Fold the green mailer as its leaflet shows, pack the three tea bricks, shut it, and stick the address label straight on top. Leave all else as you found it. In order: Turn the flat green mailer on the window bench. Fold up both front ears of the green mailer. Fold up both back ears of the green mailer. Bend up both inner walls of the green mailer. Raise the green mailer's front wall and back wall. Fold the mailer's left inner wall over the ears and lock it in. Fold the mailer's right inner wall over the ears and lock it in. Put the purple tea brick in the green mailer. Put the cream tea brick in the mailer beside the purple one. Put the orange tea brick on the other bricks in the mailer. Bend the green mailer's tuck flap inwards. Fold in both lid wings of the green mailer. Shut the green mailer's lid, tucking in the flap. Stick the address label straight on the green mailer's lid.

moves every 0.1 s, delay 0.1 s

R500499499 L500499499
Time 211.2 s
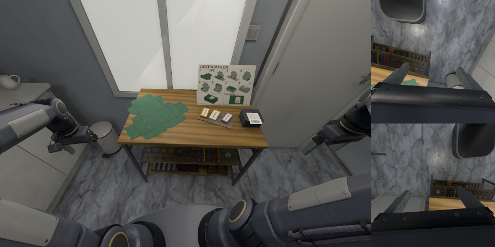C549 R625614313500600500401500487110e574537257 L397630325500600500401500487110e416540256

B503502499
B511508495
B522515489
B532522484
B540527480
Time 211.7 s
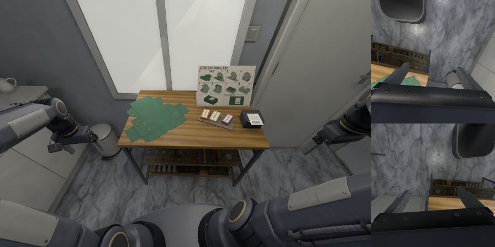C549 R625614314500600500401500487110e575537257 L397630325500600500401500487110e417540255

B546531478
B552534475
B552535475
R500500499 B552535475
B548533476
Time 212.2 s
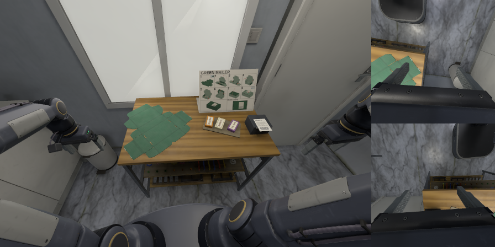C549 R626614313500600500401500487110e576537255 L397630325500600500401500487110e419540253

B543529479
B533522484
B524516488
B515510492
hold
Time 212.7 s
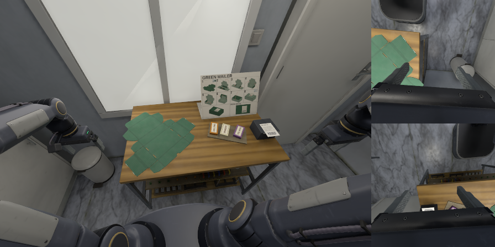C549 R626614313500600500401500487110e575537256 L397630324500600500401500487110e417540254

hold
hold
hold
hold
hold
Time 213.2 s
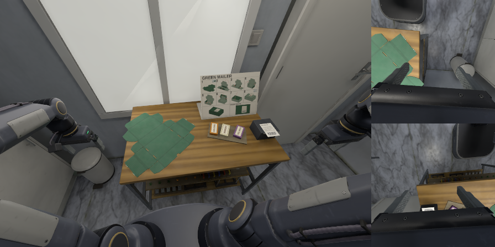C549 R625614313500600500401500487110e574537257 L397630325500600500401500487110e416540256

hold
R481499509500497500460 L512496500500497500460
R461498519500494501460 L523493501501493499460
R452498523500492501460 L528491501501491499460
R452498523499492501500 L528491501501491499460
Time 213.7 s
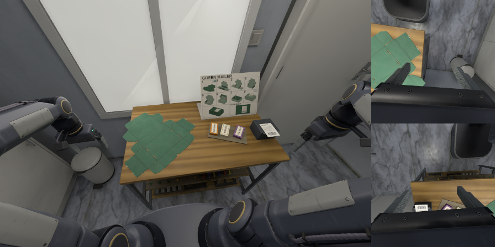C549 R615614319499600499402499481110e573537256 L403629325501600501402501480097e417539255

R454498522499492502500 L527491501501492498460
R454498523500492502460 L527491501500492498465
R454498523500493501460 L527491501500492499500
R455498523500493501472 L527492501501492499500
R455498523500492502500 L527492501501492498500
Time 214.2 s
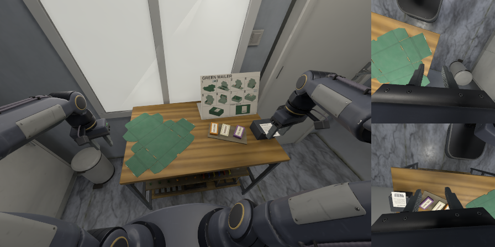C549 R590613332498600498406498467047e575537257 L418624326502600502406503465041e419538252

R454498523500492502500 L528491502501492498500
R453498523500492502500 L528491502501492499500
R454498522500493501500 L527492501500492499500
R454498522499493501500 L527491501500491498500
R454498522499492502500 L527491501501491498500
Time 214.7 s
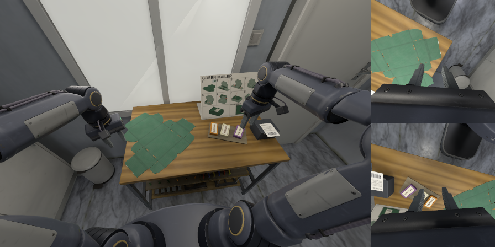C549 R564612345496600496411495454040e579540269 L433620328504600503413505451041e420538251

R455499523500492502500 L527492501501492499500
R455498522500493501500 L527492501501493499500
R454498523500493501500 L527491502501492499500
R454498523500492502500 L527491501500492498500
R455498522500492502500 L527491501500492498500
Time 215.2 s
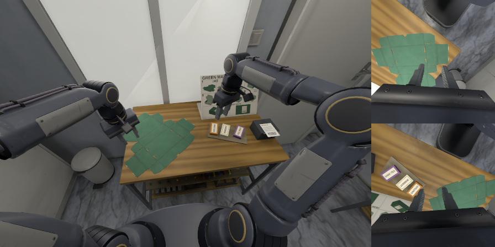C549 R539612358495600494419492442040e576545289 L448615329506600506422508438041e422537253

R455498522500493501500e482516537 L526492501501492499500
R454499522500492501500 L527492501501492499500
R455499523500492501500 L525492502501492499500
R454498523500493502500 L515494501
R457498520500493502500 L505498499
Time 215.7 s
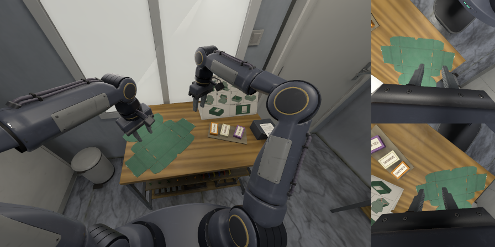C549 R515611371493600492429490430040e564554309 L462611330507599508432510427041e425537256

R474499512 L500500498500500499500
R491499503
R500499499 L501499499
L501499499
hold
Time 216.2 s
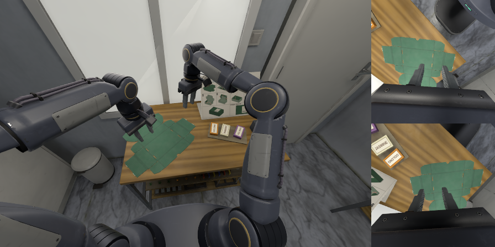C549 R505611376493599492433489427040e555559317 L463611330507599508433511427041e425537256

hold
hold
R501498498 L500499498
hold
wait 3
R500502499 L500502499
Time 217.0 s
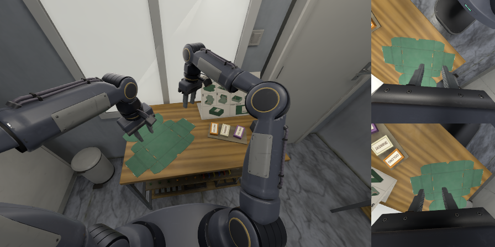C549 R505611376492599492433489427040e555559316 L463611330507599508433511427041e425537256

R500506499e499509502 L500506499e501508502
R501512499e499516502 L500512499e501514501
R501516499e499520501 L500516499e501519501
R500520499e499521501 L500520499e500520501
R500524499e500522501 L500524499e500521502
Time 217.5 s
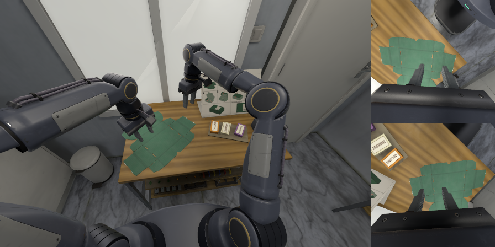C549 R506611376492599492433489427040e555558317 L463611330507599508433511427041e425536256

R500525499e500522501 L500525499e501521503
R500524499e500522501 L501524499e501521502
R500521498e499522501 L501521499e500521502
R500519499e499521501 L500519499e500521501
R500517499e499521501 L499518499e500520501
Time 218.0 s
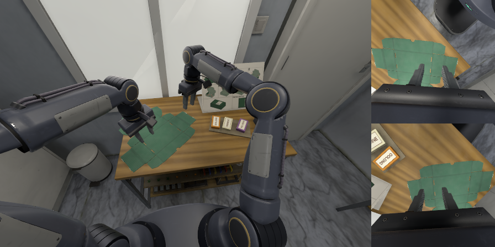C549 R505613376492599492432489427040e555558317 L463613330507599507433511427041e425536256

R500520499e499521501 L500519499e500521501
R501519499e499521501 L500519499e501521501
R501519499e499521501 L500519499e501520501
R500519498e499521501 L501519499e500520501
R500520498e499521501 L500520499e500521502
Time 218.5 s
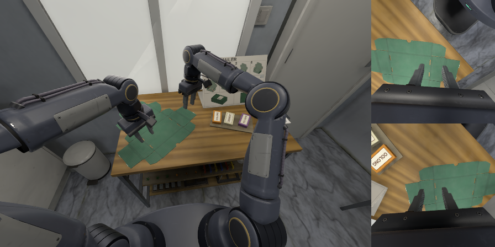C549 R506612376492599492433489427040e555558317 L463612330507599508433511427041e425536256

R500520499e499522501 L500521499e500521501
R500520499e499522501 L500520499e501521501
R500521499e499523501 L500520499e501522501
R500521499e499522501 L500521499e500522501
R500519499e499522501 L500520499e500521501
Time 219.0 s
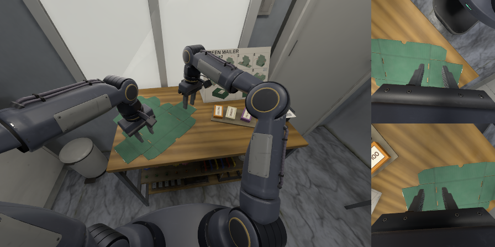C549 R505612376492599492433489427040e555558317 L463612330507599508433511427041e425536256

R500519499e499521501 L500520499e500520501
R501519499e499521501 L501519499e500520501
R501521499e500522501 L500520499e500521501
R500519499e499522501 L500519499e500521501
R500515499e498521501 L500515499e500520500
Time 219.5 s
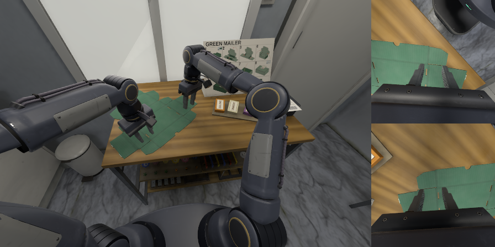C549 R506612376492599492433489427040e555558317 L463612330507599508433511427041e425536256

R500510499e498518501 L500511499e501517500
R500506499e498511501 L501506499e501510501
hold
L500500499
hold
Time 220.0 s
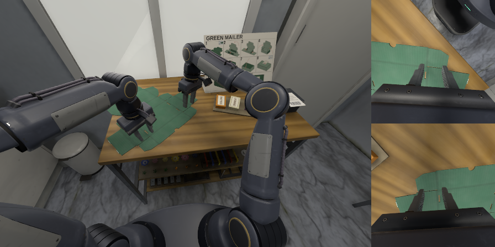C549 R505610376492599492433489427040e555559317 L463610330507599508433511427041e425537256

hold
hold
R501518501 L501518500
R501534502500499499500 L501535501500500501500
R501532501 L501532501
R501519498500500500500 L500519499
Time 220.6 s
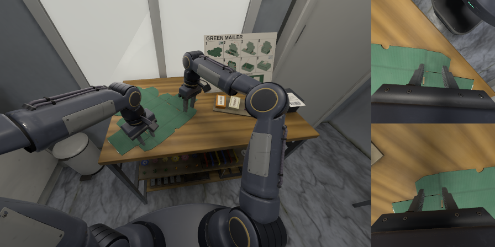C549 R506620377493599492433490426040e556560318 L463620330506600507432510427041e426537258

R503508493500503500500 L498507497501502500500
R504503488500505500500 L496504496500505500500
R506503480500509500500 L492504494500509500500
R508503472499513500500 L489504492500512500500
R509503464499515500500 L487504491500515499500
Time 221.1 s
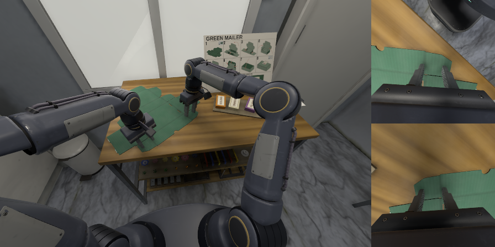C549 R507622371493600494426491433041e559557315 L461622329507599507426510434040e425537259

R509503461499517500500 L486504492500517499500
R508503459498518501500 L485504493500518500500
R506503460498518501500 L486504495500517500500
R505503461498518500500 L487504496500517500500
R503503460499517500500 L488504497500518500500
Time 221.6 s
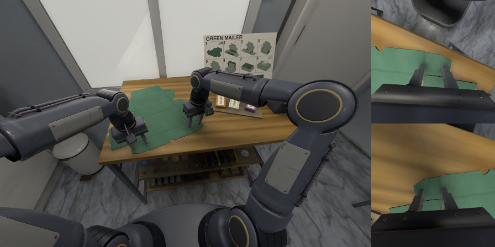C549 R511622351491600497409490460040e567547299 L454622326509599504409510460040e422538255

R501503464499516501500 L490504498500516500500
R500503468498514501500 L491504499500514500500
R500503475498511500500 L494504500500511499500
R499504482499508500500 L496504500500508499500
R499503490499504501500 L497504500
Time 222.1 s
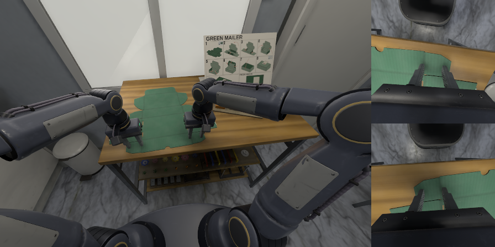C549 R512622336491600499402491484040e570541285 L450622326510600502402510485041e421538255

R500503495
hold
R500503498
R501502499 L499503500
R504498502499499500500 L497498499500499500500
R510493505499498500500 L493494498500498500500
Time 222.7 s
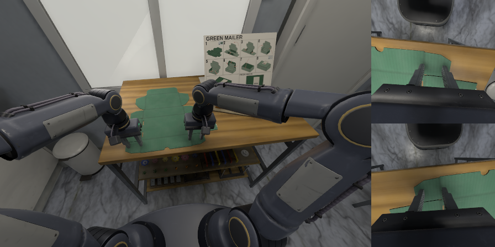C549 R512622335490599499401490486040e571540283 L449622326510600501401510487040e421538255

R517494506 L486495497501498499500
R519499503 L482499496
R512506501 L488505497
R503509500 L497509499
R500507500 L501507499
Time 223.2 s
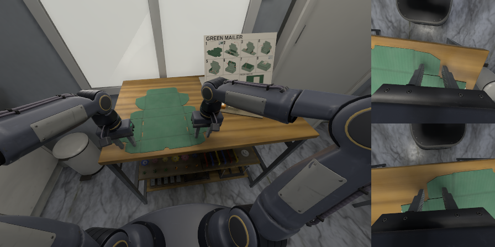C549 R519622337490599498402490485040e573540280 L443622325511599502402511484041e420538252

hold
hold
R495503498 L504503500
R490502498 L508502500
R489501497 L509501500500500499500
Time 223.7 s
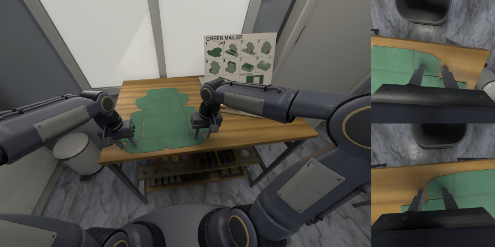C549 R518623337491600498402491485041e572540281 L443623325509600502402509484041e420538253

R492499498 L507499500
R495493498 L505494500
R494486498 L506487500
R491479497 L511479500
R489478497500499503500 L512477501
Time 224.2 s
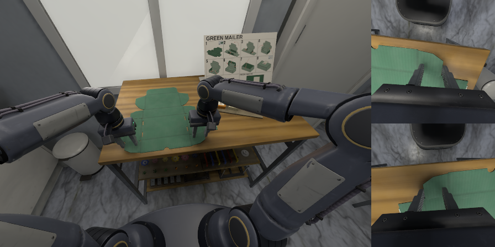C549 R516619337492600498402491485041e572540281 L445619325509600502402509484042e421538252

R498489499499499507500 L502489500501500494500
R511506501498500510500 L489506497502500490500
R512517501499500507500 L489517497501500492500
R503520499 L497519498
R495513499 L504513500
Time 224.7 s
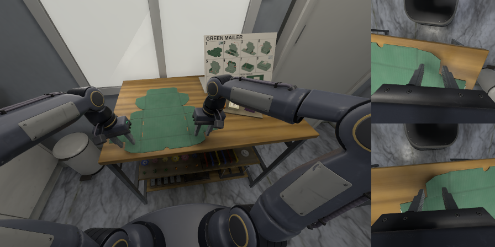C549 R518620337482598497403481484040e574540278 L443620325519598503403519484041e420538249

R491501498 L508502501
R489488497 L512488501
R487480497 L514479501
R480477495 L521476502
R475481495 L525481503
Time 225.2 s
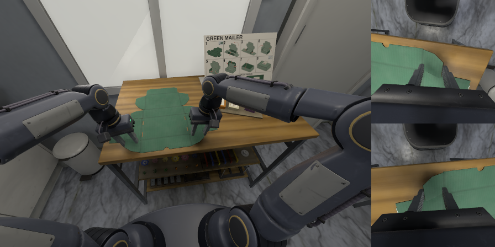C549 R514616336483599497403483485042e573540279 L447616326517598503403517484042e420538250

R473487495 L528487504
R474490495500500502500e495502511 L527490504
R476492495500500504500 L525493503501500497500
R479496495499500506500 L522496503502500493500
R479500495498500510500 L520500502502500490500
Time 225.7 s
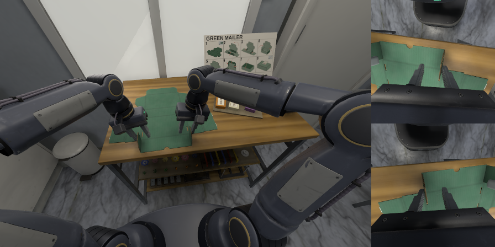C549 R501610334479598497404479484041e570540283 L461610328521598503403521485041e422538253

R481505496498500513500 L519505502502500487500
R484510497498500514500 L517510502503500486500
R486513497498500514500 L514513502503500486500
R490515498498500512500 L509515501502500488500
R495514498499500510500 L505514500502500491500
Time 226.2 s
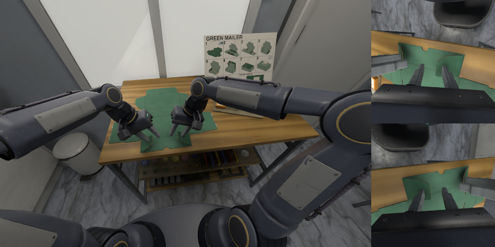C549 R492615333457590493411456486040e572541285 L470615329543590507411544486041e421538254

R498509499 L503509499501500495500
R501500499500500500500 L500500499500500499500
R508487501501500493500 L492487498499500507500
R517475502502500487500 L483475497498500514500
R525468503503500483500 L475468495497500517500
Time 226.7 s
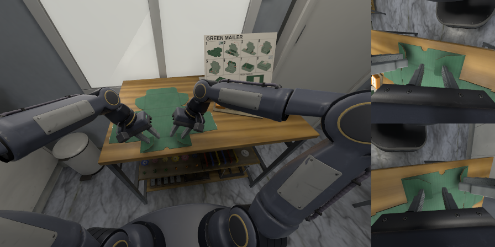C549 R493614333457590493411456486041e573542284 L468614329543590507411543486041e421538254

R529470508503500483500 L470471498497500517500
R524484523502500487500 L471484514498500513500
R517498538501500491500 L472497530498500508500
R511506546500500494500 L474506540499500505500
R509508547501500496500 L476509542500500505500
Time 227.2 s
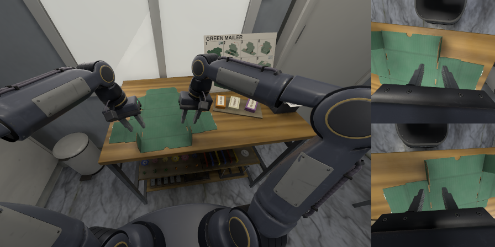C549 R505606345479598496403479484040e569542287 L453605337521598503403521485041e422538258

R509509548501500496500 L477509543500500505500
R509510549501500496500 L477510543500500504500
R508510548501500496500 L477510543500500504500
R509512546502500496500 L477512541500500505500
R507523537502500496500e489522529 L482523532500500504500
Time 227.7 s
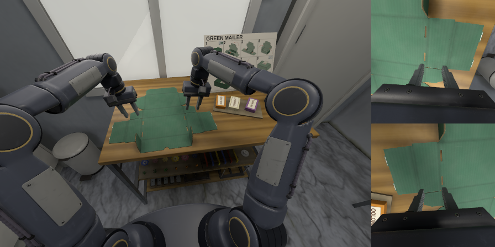C549 R510611372487599497402487484040e562551306 L441611361513599502402513485041e424545279

R505533526 L487533523
R502528512 L494528511
R500516502 L499516502
R500506498 L501506498
hold
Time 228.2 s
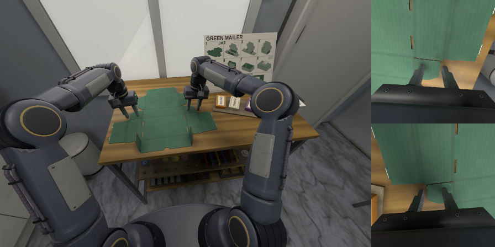C549 R511623381490599499402489484040e559558316 L436623369510599503402511485041e425552290

L500504498499500500500
hold
R499503499 L501504499
R495503499 L504503500
R491502499 L507502501500499499500
